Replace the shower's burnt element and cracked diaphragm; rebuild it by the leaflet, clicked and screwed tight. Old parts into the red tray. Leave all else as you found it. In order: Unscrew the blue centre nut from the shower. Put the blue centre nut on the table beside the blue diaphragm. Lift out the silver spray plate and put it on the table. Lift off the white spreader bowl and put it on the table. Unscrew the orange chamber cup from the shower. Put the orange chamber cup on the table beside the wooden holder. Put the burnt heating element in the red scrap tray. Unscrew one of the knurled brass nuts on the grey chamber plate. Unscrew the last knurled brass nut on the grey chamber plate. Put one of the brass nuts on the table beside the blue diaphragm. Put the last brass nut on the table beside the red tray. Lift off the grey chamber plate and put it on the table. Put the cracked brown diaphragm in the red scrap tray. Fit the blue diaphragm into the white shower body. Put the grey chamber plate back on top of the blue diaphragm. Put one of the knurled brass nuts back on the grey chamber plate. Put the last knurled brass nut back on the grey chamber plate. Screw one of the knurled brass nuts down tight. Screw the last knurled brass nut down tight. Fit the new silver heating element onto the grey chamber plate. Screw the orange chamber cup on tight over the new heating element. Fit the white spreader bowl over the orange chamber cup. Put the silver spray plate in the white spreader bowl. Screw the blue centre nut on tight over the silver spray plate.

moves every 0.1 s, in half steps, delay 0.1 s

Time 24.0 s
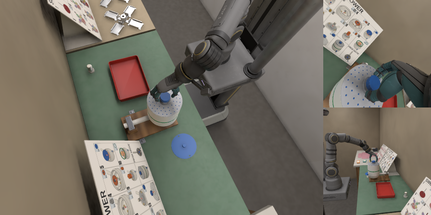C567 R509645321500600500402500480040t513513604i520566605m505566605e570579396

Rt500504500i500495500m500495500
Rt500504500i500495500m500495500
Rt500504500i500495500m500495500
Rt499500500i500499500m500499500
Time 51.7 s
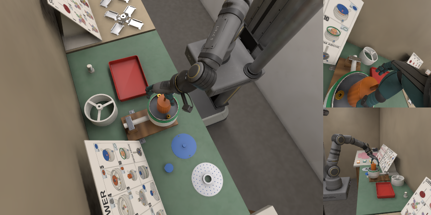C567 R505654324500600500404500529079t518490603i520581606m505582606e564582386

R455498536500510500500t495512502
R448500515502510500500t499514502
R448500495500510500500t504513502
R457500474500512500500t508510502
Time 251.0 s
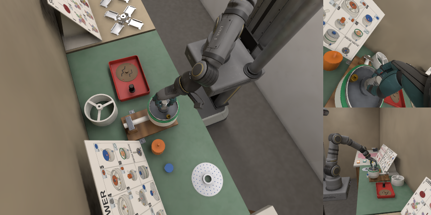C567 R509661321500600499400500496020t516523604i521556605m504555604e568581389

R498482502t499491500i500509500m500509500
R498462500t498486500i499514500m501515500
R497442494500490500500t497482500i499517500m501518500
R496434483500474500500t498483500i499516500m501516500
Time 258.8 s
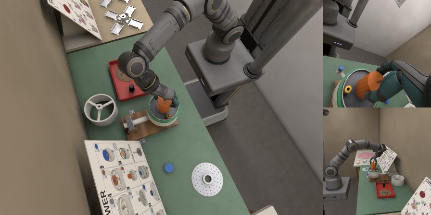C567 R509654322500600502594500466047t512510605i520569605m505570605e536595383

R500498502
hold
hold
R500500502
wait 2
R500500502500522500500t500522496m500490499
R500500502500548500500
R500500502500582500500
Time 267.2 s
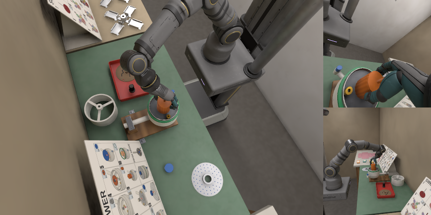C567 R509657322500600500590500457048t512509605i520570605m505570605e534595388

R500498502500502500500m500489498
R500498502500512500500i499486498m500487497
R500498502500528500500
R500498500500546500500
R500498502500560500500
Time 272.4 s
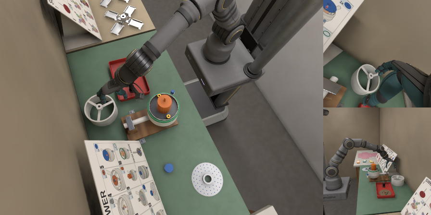C567 R460659324502600500400502493065t512501604i521579605m506578605e541593380

R419568505502556502500
R447560505500538502500
R471546502500522502500
R488528500
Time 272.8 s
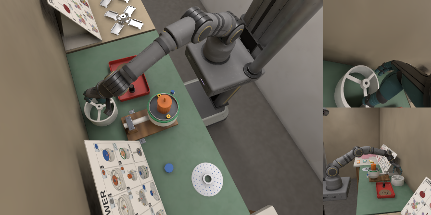C567 R444672325501600500405501531065t512501604i521579605m506578605e529612368

hold
R500502502500500502500
hold
hold
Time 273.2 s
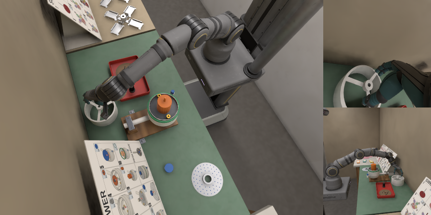C567 R442675325500600500406500535065t512501604i521579605m506578605e528615367

hold
R498508500t501505500i499495500m500496500
R496518499t501511500i499489500m500490500
R496526499t500512500i500488500m500488500
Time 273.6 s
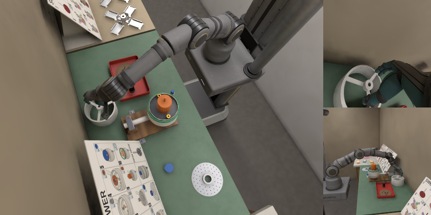C567 R442676325500600500406500535060t513503604i520576605m506576605e528615367

R496526499t500507500i500497500m500497500
R498522500t500501500i500499500m500499500
R500516502t500501500i500498500m500498500
Rt501510499i500493500m500493499
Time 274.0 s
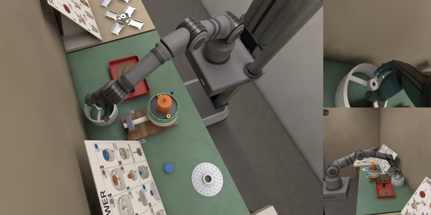C567 R442681324500600500406500535045t513511604i520569605m506569605e528618366

R500502502t500501500i500498500m500498500
Rt500506500i500497500m500497500
Rt499497500i500501500m500501500
Ri500501500
Rt500501500i500497500m500497500
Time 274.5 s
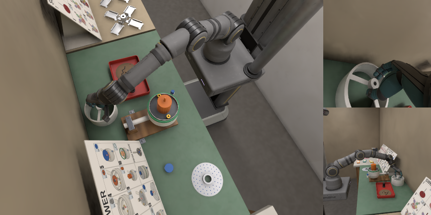C567 R442681325500600500406500535036t513516604i520564605m506565605e527618366

Rt500504500i500495500m500495500
hold
Rt500504500i500495500m500495500
Rt500504500i500495500m500495500
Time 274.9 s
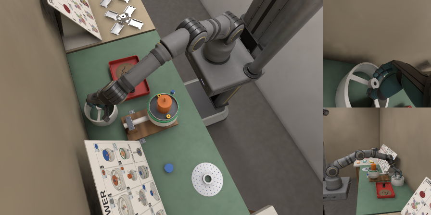C567 R442681325500600500406500535030t513518604i520560605m505561605e527618366

Ri500495500m500495500
Rt500504500i500495500m500495500
Rt500504500i500495500m500495500
Rt500499500i500495500m499500500
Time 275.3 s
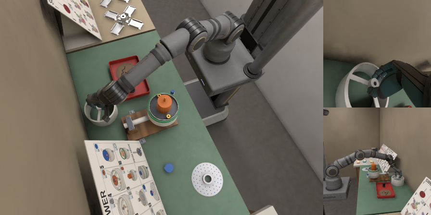C567 R442681325500600500406500535021t513521605i520554605m506555605e527618366

Rt500501500i500498500m500499500
Rt500509498i499497499m500496499
Rt501517495i499494497m500492497
R500496502m500493497
R500482502t501515496i499493498m500493497
R500460502
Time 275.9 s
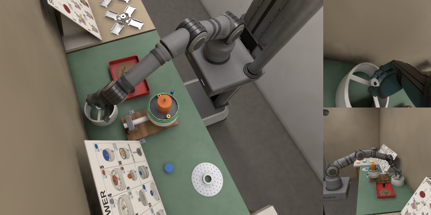C567 R442681325500600500406500535017t513523604i520552605m506554605e527618366

R504424501500496500500t501515496m499492497
R510394501500492500500
R526370500500488500500t501517494i498492497m499491496
R546364500500486500500t502519494i498491497m500490496
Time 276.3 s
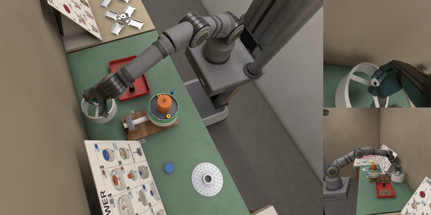C567 R443667324500600500405500532017t513523604i520552605m505554605e529614367

R571368497500486498500t502520494i498490497m500489496
R589376498500486498500
R605386496500486498500
R616396495500486500500
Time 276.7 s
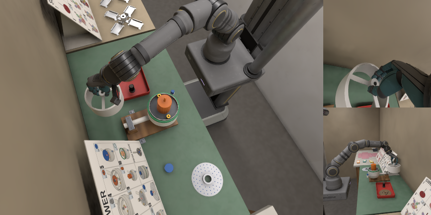C567 R455644324500600500403500524017t513523604i519552605m505554605e538599373

R622406494500486500500
R628416495500486498500
R634426494500486498500
R638438494500486498500
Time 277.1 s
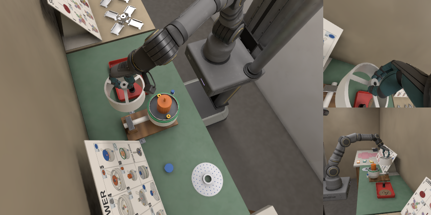C567 R474630323499600500401499516017t513523605i519552606m505554606e553587381

R638458494500488498500
R630482493500488498500
R603520496500490498500
R571554497500490498500
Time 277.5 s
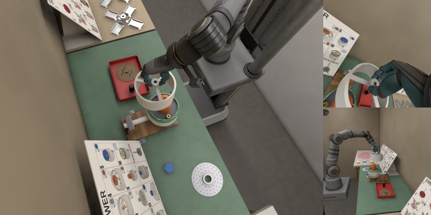C567 R502621321499600499400500507017t513523605i519552606m505554606e565581390

R534582499502490498500
R514590500502492498500
R502578500500494498500
R500558500
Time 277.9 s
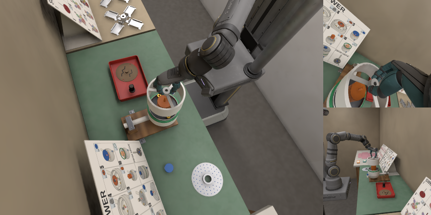C567 R509636321500600500400500501017t513523605i519552606m505554606e569580394

R498530502
R498512502
R498500502
hold
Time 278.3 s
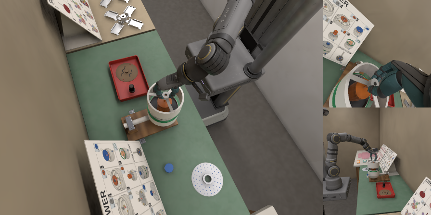C567 R509641321501600500400501500017t513523605i519552606m505554606e568580393

Rt501520493
hold
R498500502500500502500
R498502502
R498506502
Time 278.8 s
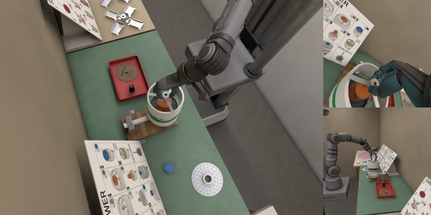C567 R509642321500600500400500500017t513524604i519552606m505554606e568580393

R498508502
R498512502
R498512502
R500512500
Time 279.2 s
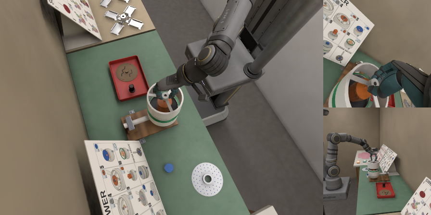C567 R508643321500600500400500500016t513524604i519552606m505554606e568580393

R500510500
R500512502
R498512502
R498512502
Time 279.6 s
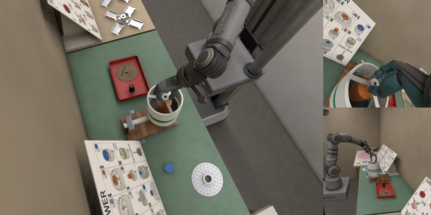C567 R509646321500600500400500500016t513524604i519552606m505554606e568580393

R498510502
R498512502
R498512502
R498512502
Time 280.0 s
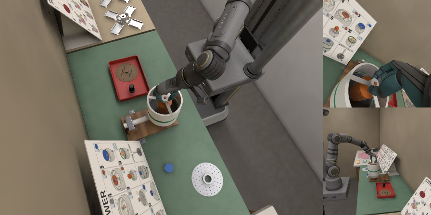C567 R508648321500600500400500500016t513524604i519552606m505554606e567580392

R500510502
R500506502
hold
hold
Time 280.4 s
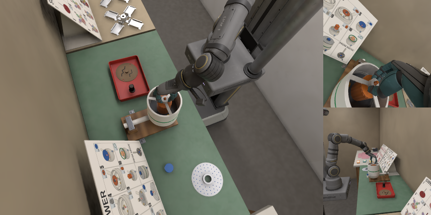C567 R508650321500600500400500500016t513524604i519552606m505554606e567580392

Rt500510498i500495499m500494498
R498498502t499500500i500499500m500499500
Rt500499500i500501500m500501500
Rt500499500i499502500m500502500
Rt500499500i499503500m500502500
R498496500t500498500i500503500m500503500
R498482500t500492499i500509499m500508499
R500464498t500488499i500514499m500512499
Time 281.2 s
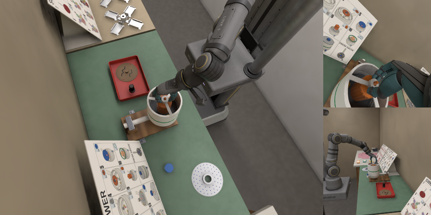C567 R508650321500600500400500500024t513520605i519556606m505557606e567580392

R512448485500496500500t500486500i500516500m500515500
R527448465502490500500t500491500m500510500
R547470436502484500500
R565498410500478500500i501502500
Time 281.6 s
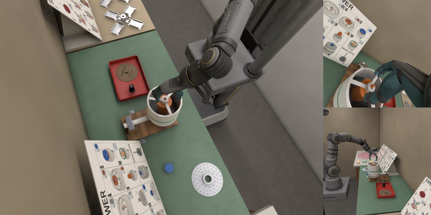C567 R511641317499600500400499497053t513506605i519572606m506572605e568580392

R577526395498474500500
R579542390498472500500
R579556392500474498500
R577564393500474498500
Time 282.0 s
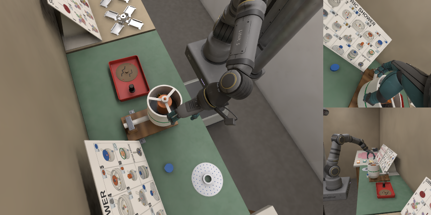C567 R523645301499600500401499483055t513505604i520573606m506573605e566582383

R576572397498474500500
R574576399498474500500e491550420
R574582401498474500500
R570586402498476500500
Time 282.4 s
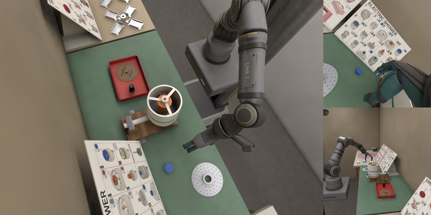C567 R539659279500600501406500466055t513505604i520573606m506573605e564590368

R567592408498476500500
R562596416498478500500
R552596428498482500500
R540592443498486500500
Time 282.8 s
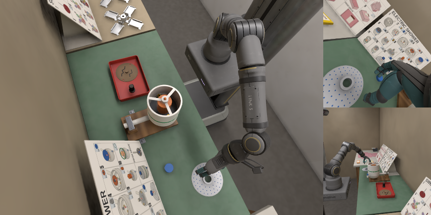C567 R551676263500600501412500453055t513505604i520573606m506573605e565603354

R525578463498490500500
R511560481
R503534492
hold
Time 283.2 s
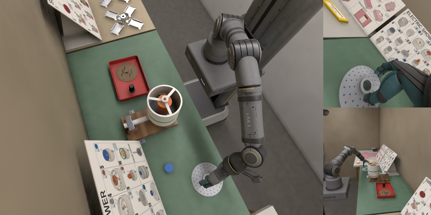C567 R556689256500600501414500448055t513505604i520573606m506573605e568615346

hold
hold
R498512502
R496526501
R497534504
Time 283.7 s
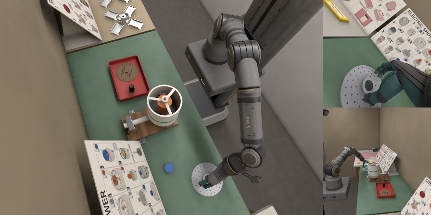C567 R556690256500600500414500448055t513505604i520573606m506573605e568616345

R498528502
R500516502
hold
R498500502
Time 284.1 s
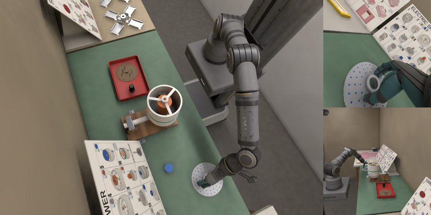C567 R556696256500600500414500448055t513505604i520573606m506573605e568618344

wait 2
Rt500506500i500496500m500495500
hold
Rm500495500
Rt500505500i500496500m500495500
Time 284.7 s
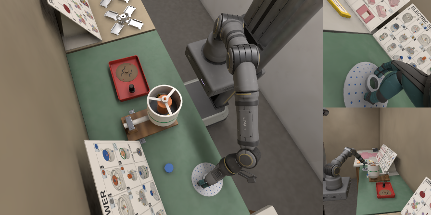C567 R556696256500600500414500448050t513508604i520571606m506571605e568618344

Rt500504500i500496500m500495500
Rt500504500i500495500m500495500
Rt500499500i500495500m500495500
Ri500494500m500495500
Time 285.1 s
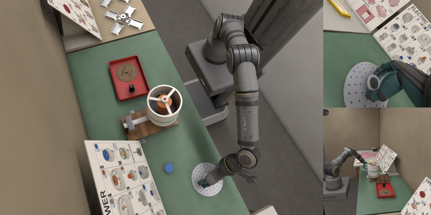C567 R556696256500600500414500448040t513513604i520567606m505564605e568618344

Ri500494500m500501500
Ri500494500m500501500
Ri500493500
Rt500505499i499497499m500497499
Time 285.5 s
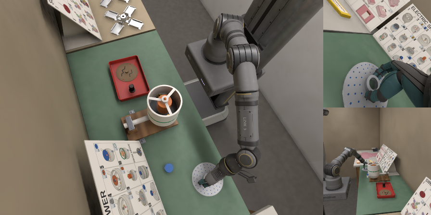C567 R556696256500600500414500448038t513511604i521561606m506563605e568618344

Rt501514498i499495498m500493498
Rt502522496i498492497m500490497
R498490502t502522496i499490497
R498472502t501518497i499490498
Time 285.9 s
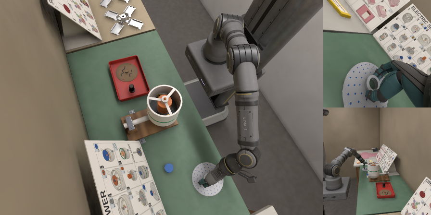C567 R556696256500600500414500448034t513513604i520560605m506560605e568618344

R493446509498504500500t501514498i499491499m499494499
R485420522498510500500
R470398540500516500500
R458386557500518500500i499491498
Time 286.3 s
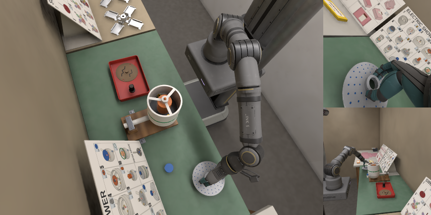C567 R555690257500600500414500449034t513514604i521560606m505560605e568613346

R448384572500520500500t501517497i499490497m500493497
R441388581500522500500t502519496i498489497m500492497e478422572
R436394588502522498500t502521496i498488497m500491497
R433398590502522498500i498489497
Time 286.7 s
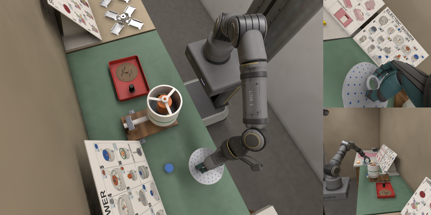C567 R547668269500600499408499461033t513513604i520559606m505559605e565599357

R431402594502522500500
R430406598502522500500
R428412599502522500500
R426416603502522500500
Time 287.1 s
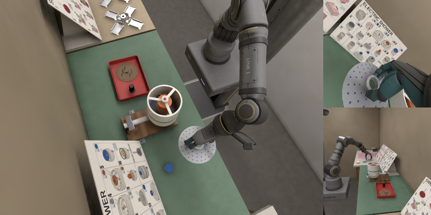C567 R535651285500600499404500473033t513514604i520559606m505559605e563588372

R423424605502522500500
R419432610502522500500
R421450610502520498500
R423474605500518498500
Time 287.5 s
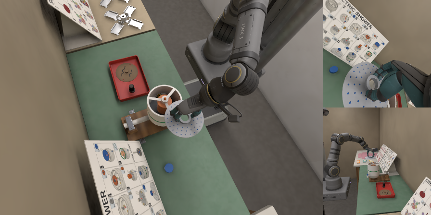C567 R522637303500600499401500486033t513514604i520559606m505559605e566582386

R438508586500516500500
R453540562500516500500
R473558537502512500500
R488556516t501518496i499490497m500493498
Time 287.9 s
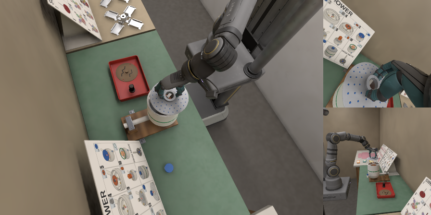C567 R510637319500600499400500497033t513514604i520559606m505559605e569579394

R495540505t500515497i499492498m500495498
hold
hold
hold
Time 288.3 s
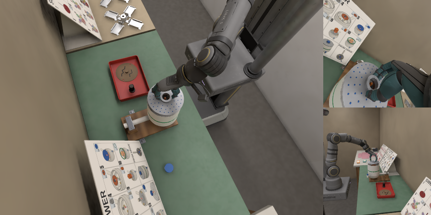C567 R509645321500600500400500500034t512513604i520559605m505560605e568580393

hold
R496502501
R496504501
R496508503
R496508501
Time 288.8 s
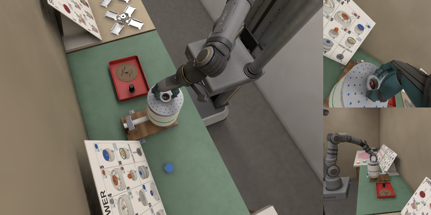C567 R508645321500600500400500500034t512513604i520559605m505560605e568580393

R498510502
R498512500
R500512502
R498512502
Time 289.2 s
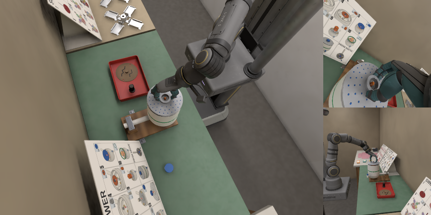C567 R508647322500600500400500500034t512513604i520559605m505560605e568580393

R498512502t502515498
R498512502
hold
hold
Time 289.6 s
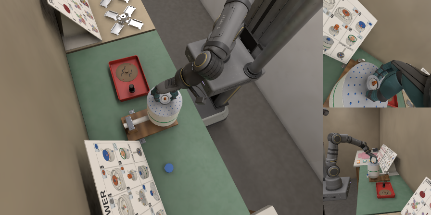C567 R508649322500600500400500500034t512513604i520559605m505560604e567580392

Rt502517497i499490498m500493499
Rt502519496m500492498
Rt502521495i499489497
Rt502516497i499491498m500494498
R500502500t501505499i499497499m500498499
R498500500t500499500i500501500m500501500
Rt500499500i500502500m500501500
Rt500498500i500502500m500502500
Rt500498500i500502500m500503500
R500496502t500495500i500508500m500507500
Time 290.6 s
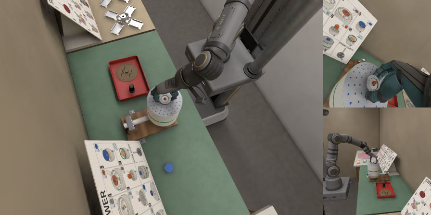C567 R508649322500600500400500500038t512511604i520561605m505561605e567580392

R500482502t500493500i500513500m500509500
R500466498500498500500t501496500
R501456478500488500500t501500500i500504500
R504458452500476500500i500499500
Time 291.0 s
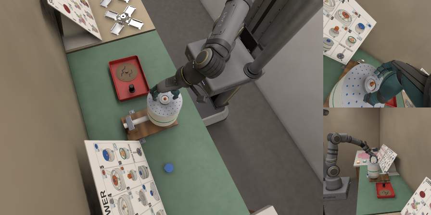C567 R508646321500600500400500499054t512505604i520573605m505570605e568580393

R511478417500456500500
R515504389500442500500
R517528373498432500500
R518546369498430500500
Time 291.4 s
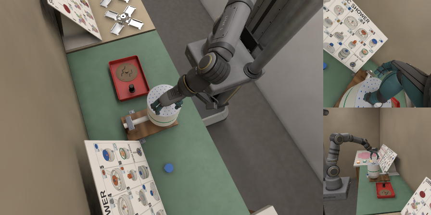C567 R510643306500600501404500472052t513507604i520572605m505571605e565581389

R517562373498432500500
R516574379498434500500
R515588387498438500500
R516598397498444500500
